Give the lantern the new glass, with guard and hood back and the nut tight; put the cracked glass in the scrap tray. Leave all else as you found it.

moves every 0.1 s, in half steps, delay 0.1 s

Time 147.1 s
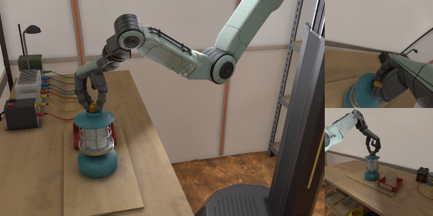C527 R453612473500600499420500559019t519536649i531575650m508574650r487552567e545590502

Rt500499500i500501500m500501500
R500498500500476500500
R500498500500434500500t501500500i500501500m500501500
R501500502500418500500t500499500i500502500m500501500
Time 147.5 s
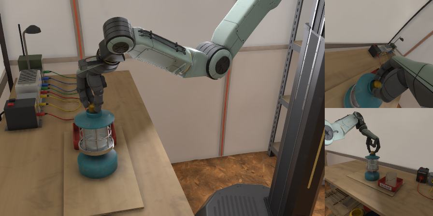C527 R453612473500600500432500573022t519534649i531576650m508576650r487552567e542586499

R501500502498416499500t500496500i500504500m500504500
R500502500498418499500t500495499i500505500m500507499r500498505
R500502500500420500500t500497499m500505499r500498506
R502500501500422500500t501500500r500499506
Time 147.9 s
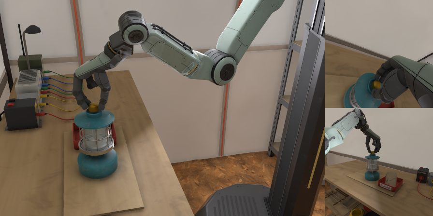C527 R453611473500600500402500519030t519530649i531579650m508580650r487551568e548595509

R502500501498422499500t500501500r500499507
R500502500498422499500r500499506
R500500500498422499500
R500500500496422499500r500499502
